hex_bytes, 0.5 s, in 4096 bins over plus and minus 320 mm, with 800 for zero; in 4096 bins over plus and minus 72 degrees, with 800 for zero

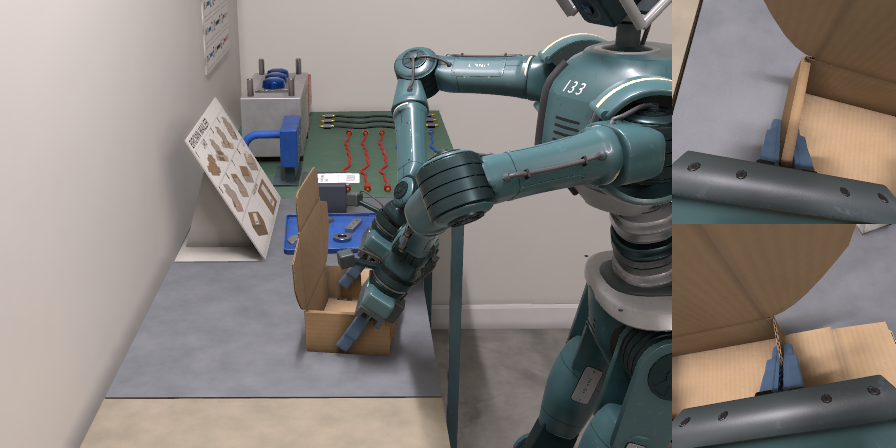R 9 684 1602, -60 80 7, 12 1 99, 2. L 5 702 1389, -54 84 8, 13 -1 99, 10. Base. Camera 727, -1 34 94, 100 2 0

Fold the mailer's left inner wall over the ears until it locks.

800800800800800800FF87EC7FA8227FE7FB805EC3800800800
